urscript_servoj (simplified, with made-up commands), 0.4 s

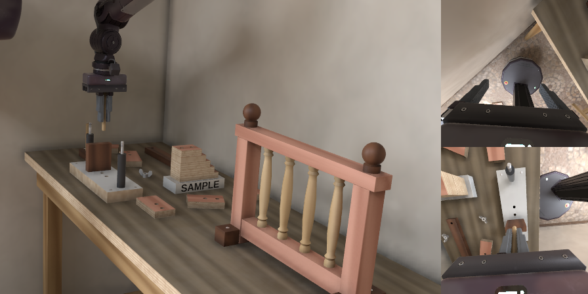R joints 101 65 -128 130 -65 -14 101, 317 -254 190, 0 0 -100, -76 65 0, 9. L joints -31 1 -12 136 -19 -107 35, 271 142 180, 0 0 -100, 10 -100 0, 110. Torso joints 857. Base. Camera -1167 -1043 540, 93 28 -24, 31 -95 7
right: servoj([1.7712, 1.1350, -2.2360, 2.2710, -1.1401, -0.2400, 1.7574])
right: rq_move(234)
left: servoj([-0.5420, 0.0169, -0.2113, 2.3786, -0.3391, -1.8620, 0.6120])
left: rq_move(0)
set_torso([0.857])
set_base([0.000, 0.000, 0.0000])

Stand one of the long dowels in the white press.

right: servoj([1.4291, 1.0685, -2.1545, 2.0798, -0.9582, -0.3903, 1.6019])
right: rq_move(255)
left: servoj([-0.5442, 0.0356, -0.2192, 2.3765, -0.3138, -1.8497, 0.7322])
set_torso([0.859])
set_base([0.000, 0.000, -0.0002])
